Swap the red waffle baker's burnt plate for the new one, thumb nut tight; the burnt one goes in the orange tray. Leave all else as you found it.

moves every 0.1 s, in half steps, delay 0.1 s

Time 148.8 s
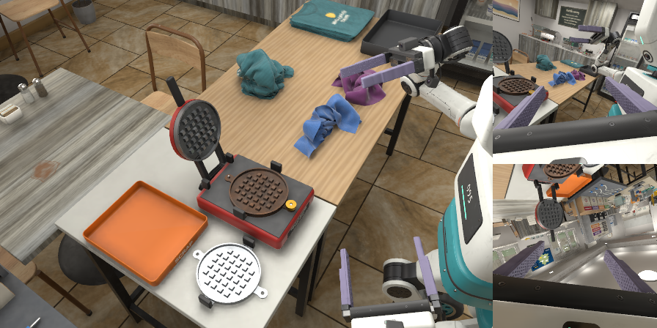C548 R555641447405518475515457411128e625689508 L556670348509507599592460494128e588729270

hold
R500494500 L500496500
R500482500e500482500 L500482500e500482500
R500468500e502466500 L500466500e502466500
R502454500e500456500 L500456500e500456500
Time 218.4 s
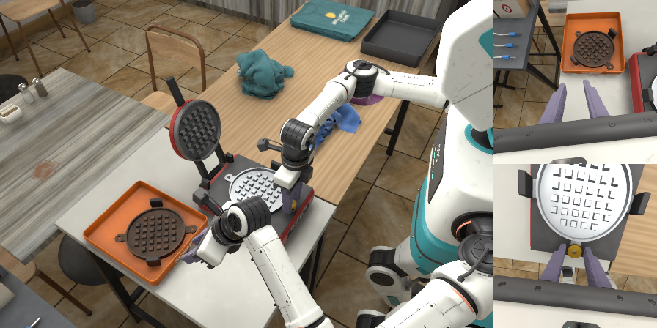C548 R519719410500600500537500593038e566657468 L457697362447582522539500592037e531670290

R500500500502396498500
R500500500500402500462
R500500500500438500500
R500500500500474500500
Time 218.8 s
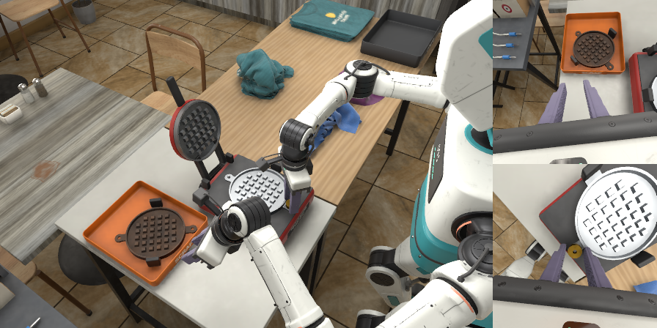C548 R519719410500600500465500594038e566657468 L457697362447582522539500592037e531670290

hold
R500500500500506500500
R500500500500544500500
R500500500500584500500
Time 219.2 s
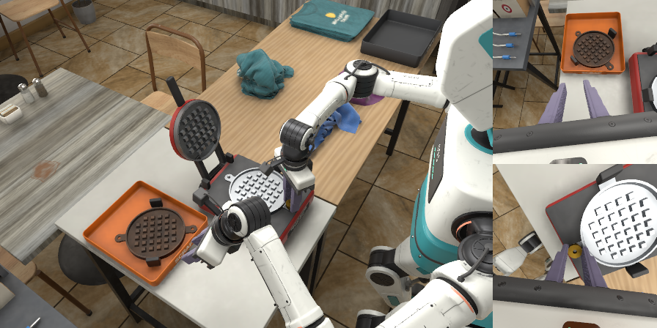C548 R519719410500600500465500594028e566657468 L457697362447582522539500592037e531670290

R498500500500602502500e500508500
R498500500500604502500
R498500500500604502500
R498500500500604502500
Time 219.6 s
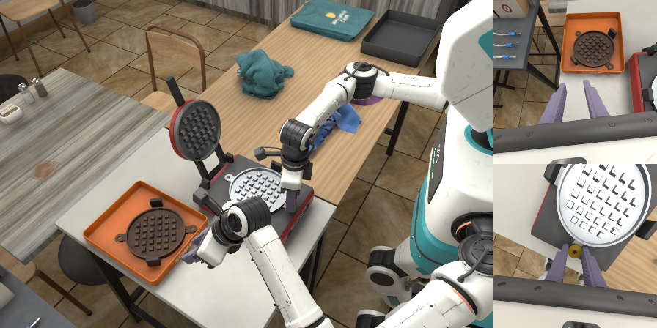C548 R519719410500600500540500592028e566658468 L457697362447582522539500592037e531670290

R498500502500604502500
R500500502500604502500
R500500502500604502500
R500500502500604502500
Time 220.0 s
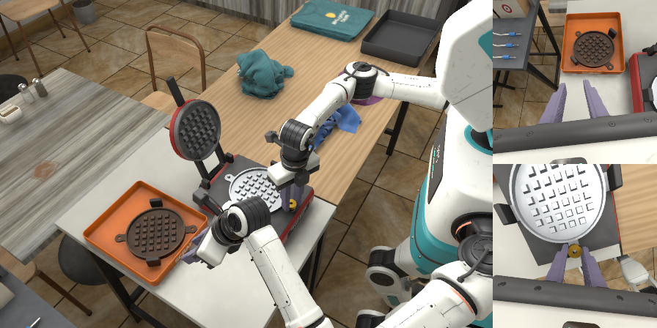C548 R519719409500600500594500534028e566658468 L457697362447582522539500592037e531670290

R500500502500604502500
R500500502500604502500
R500500502500604502500
R500500502500604502500
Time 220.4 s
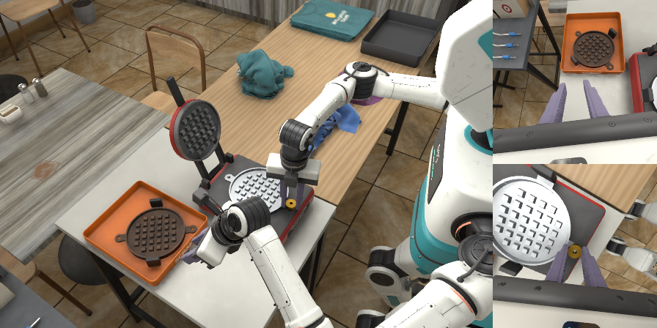C548 R519719409500600500590500456028e566658468 L457697362447582522539500592037e531670290

R500500502500602502500
R500500502502602502500
R500500502502604500500
R502500502500604500500
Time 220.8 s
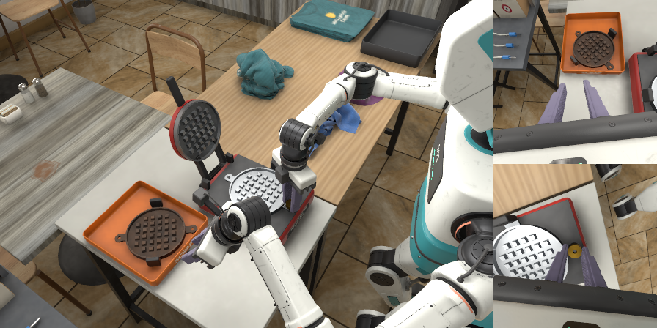C548 R519719410500600500522499402028e566659468 L457697362447582522539500592037e531670290

R502500502502604502500
R502500502502604500500
R502500500500604500500
R502500500500604500500
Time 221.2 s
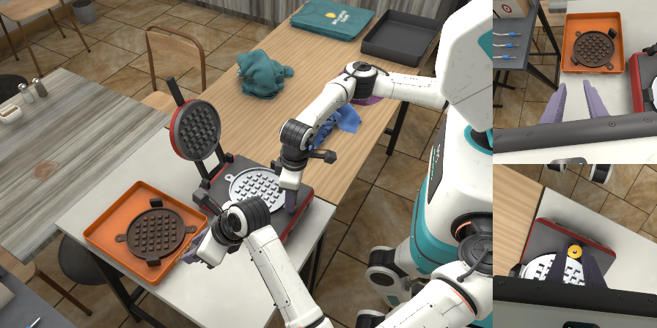C548 R519719410500600500453500411028e566659468 L457697362447582522539500592037e531670290

R502500500500604500500
R502500500500604500500
R500500500500604500500e498508498
R500500500500596500510
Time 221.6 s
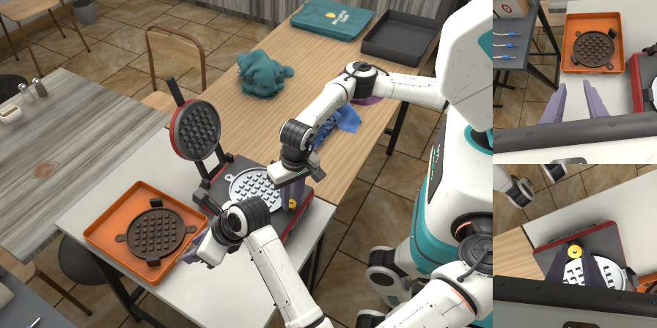C548 R519719410500600500404500472028e566659468 L457697362447582522539500592037e531670290

R500500500500560500500
R500500500500524500500
hold
hold
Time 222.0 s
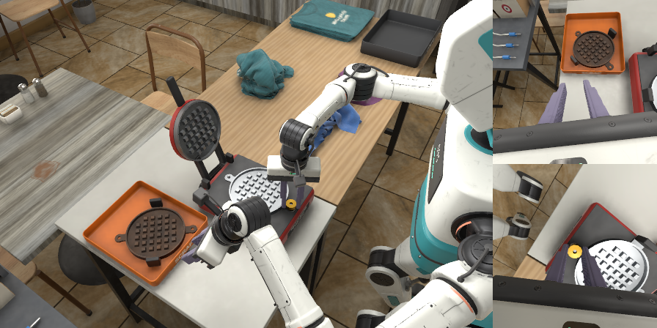C548 R519719410500600500401500510036e566660468 L457697362447582522539500592037e531670290

hold
hold
hold
R500500500500456500500
R500500500500410500500
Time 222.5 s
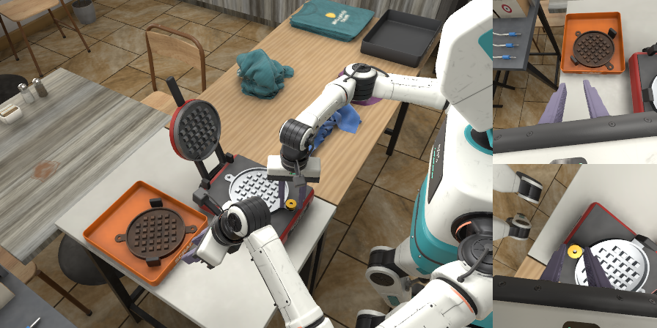C548 R519719410500600500400500496038e566660468 L457697362447582522539500592037e531670290

R500500500500396500500
R500500500500398500500
R500500500500398500500
R500500500500396500500
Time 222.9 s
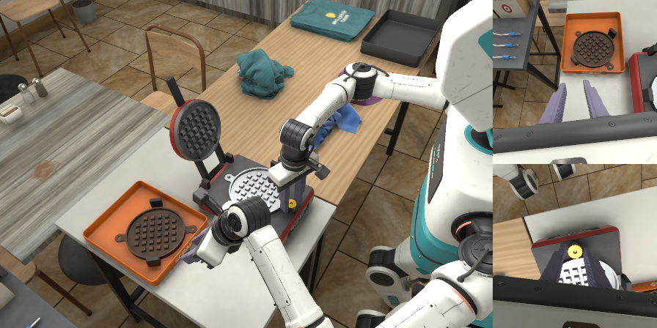C548 R519719410500600500433500426038e566659468 L457697362447582522539500592037e531670290

R500500500500396500500
R500500500500396500500
R500500500500396500500
R500500500502396500500
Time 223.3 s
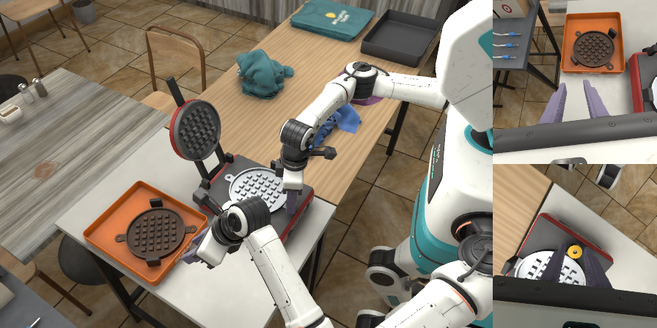C548 R519719410500600500507500400038e566659468 L457697362447582522539500592037e531670290

R500500500502396500500
R500500500500396498500
R500500500500398498500
R500500500500398500500
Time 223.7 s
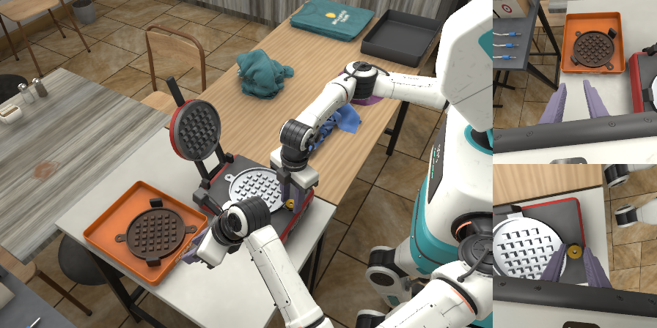C548 R519719410500600500577500436038e566658468 L457697362447582522539500592037e531670290

R500500500500396500500
R500498500500396498500
R500498500500396498500
R500500500500396500500
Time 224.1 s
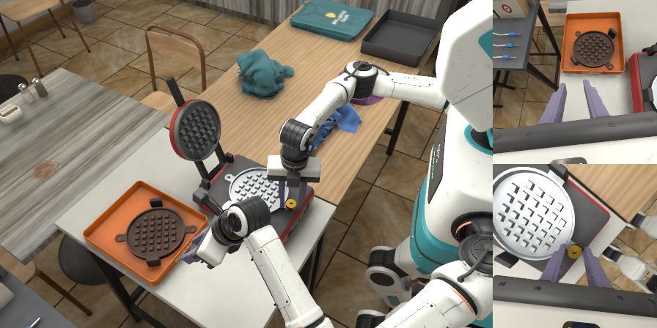C548 R519719410500600500599500511038e566658468 L457697362447582522539500592037e531670290

R500500500500396500500
R500500500500396500500
R500500500500398500500
R500500500500398500500
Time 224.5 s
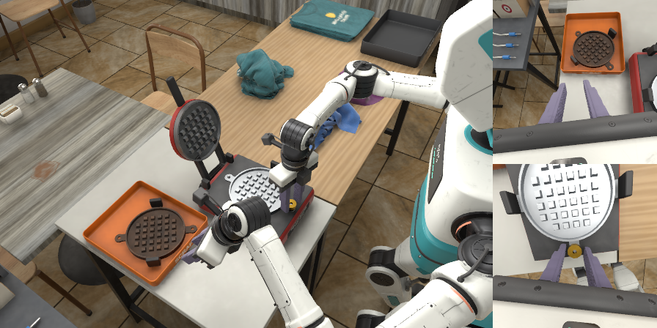C548 R519719410500600500562500579038e566658468 L457697362447582522539500592037e531670290

R500500500502396498500
R500500500502396498500
R500500500500396500500
R500498500500404500462
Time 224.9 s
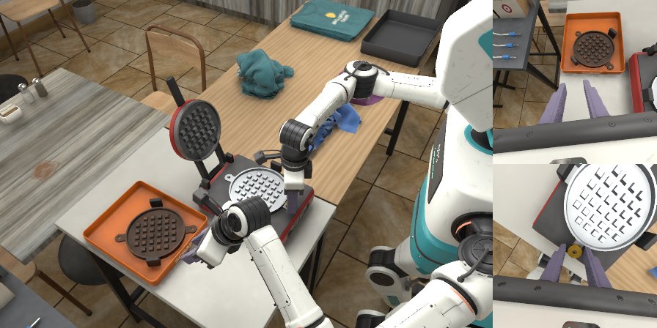C548 R519719410500600500486500599038e566658468 L457697362447582522539500592037e531670290

R500498500500438500500
R500500500500474500500
R500502500500492500500
R500502500500506500500
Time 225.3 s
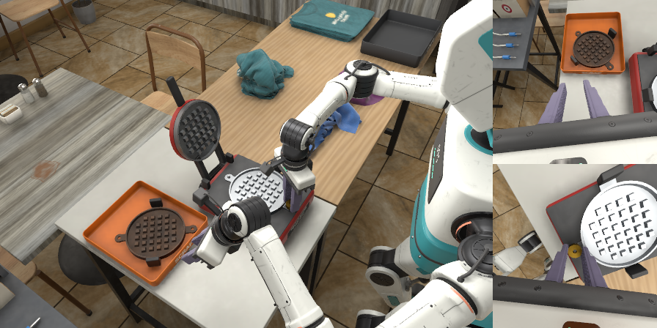C548 R519719410500600500457500590028e566657468 L457697362447582522539500592037e531670290

R500502500500544500500
R500502500500584500500
R500502500500602500500
R500502500500604500500
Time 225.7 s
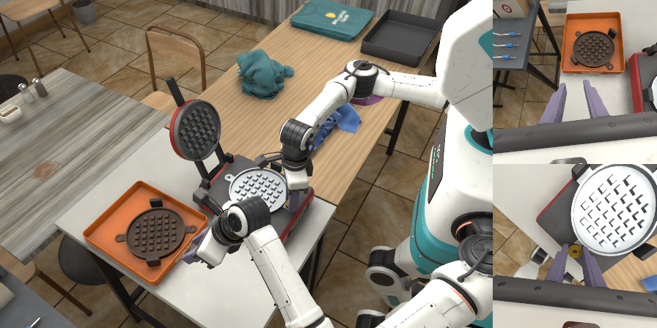C548 R519719410500600500520500598028e566657468 L457697362447582522539500592037e531670290

R500502500500604502500
R500502500500604502500e500510502
R500502502500604500500
R500502502500604500500
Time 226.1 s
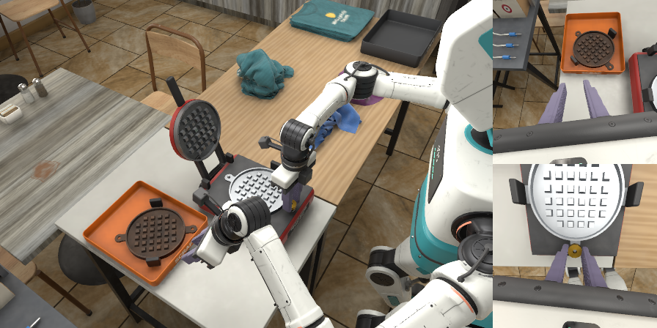C548 R519719410500600500578500562028e566658468 L457697362447582522539500592037e531670290

R500502502500604502500
R500502502500604502500
R500502502500604502500
R500502502500604502500
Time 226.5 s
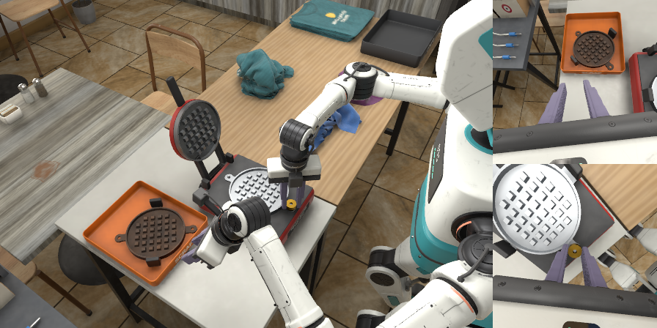C548 R519719410500600500599500487028e566659467 L457698362447582522539500592037e531670290

R500502502500604502500
R500502502500604502500
R500502502500604502500
R500502502500604502500
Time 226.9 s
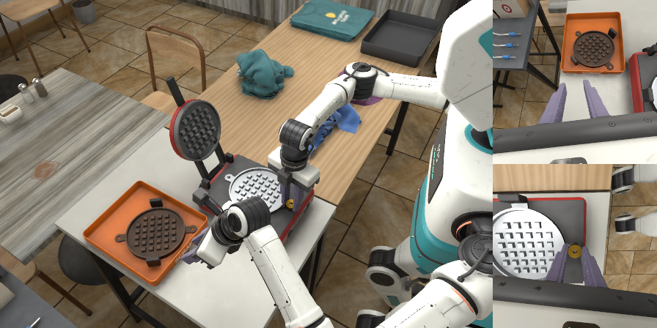C548 R519719410500600500559500419028e566659468 L457697362447582522539500592037e531670290

R500502502500604502500
R500502502500602500500
R500502502500604500500
R502502500502604500500
